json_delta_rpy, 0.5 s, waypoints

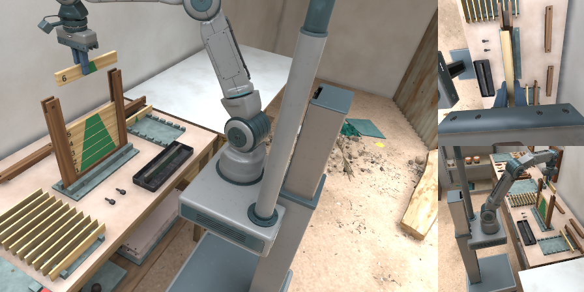R 569 137 405, -1 0 -100, 100 -1 -1, 11. Base. Camera -167 770 827, 30 -74 -60, -89 -45 10

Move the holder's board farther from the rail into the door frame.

{"arm": {"position": {"x": 0.9, "y": 25.1, "z": -29.6}, "rotation": {"roll": 0.1, "pitch": -0.1, "yaw": 0.0}, "grip": 0.00}}
